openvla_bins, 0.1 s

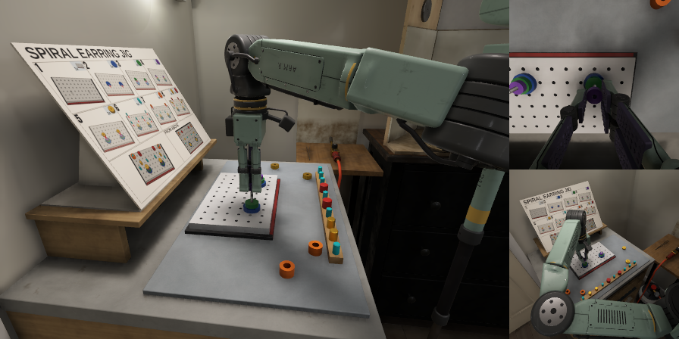R -7 24 589, 1 92 38, -14 38 -91, 19. Base. Camera 345, -1 -92 -38

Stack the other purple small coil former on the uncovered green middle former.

128 129 129 128 128 128 1 128 128 128
